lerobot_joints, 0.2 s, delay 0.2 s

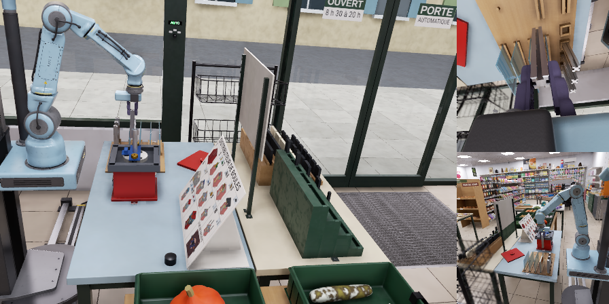R joints 3 7 13 124 -17 59 85, 411 54 1041, -1 1 -100, -100 2 1, 17. Torso joints 501. Base. Camera 433 -1578 1625, 22 88 -42, 98 -20 9
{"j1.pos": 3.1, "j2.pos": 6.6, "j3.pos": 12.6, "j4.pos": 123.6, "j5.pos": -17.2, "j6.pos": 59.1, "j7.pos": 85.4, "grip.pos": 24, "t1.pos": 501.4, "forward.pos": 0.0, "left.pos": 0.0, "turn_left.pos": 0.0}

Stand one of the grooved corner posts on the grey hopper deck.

{"j1.pos": 10.3, "j2.pos": 10.7, "j3.pos": 7.8, "j4.pos": 111.7, "j5.pos": -19.6, "j6.pos": 68.0, "j7.pos": 70.1, "grip.pos": 0, "t1.pos": 501.4, "forward.pos": 0.0, "left.pos": -0.1, "turn_left.pos": 0.0}
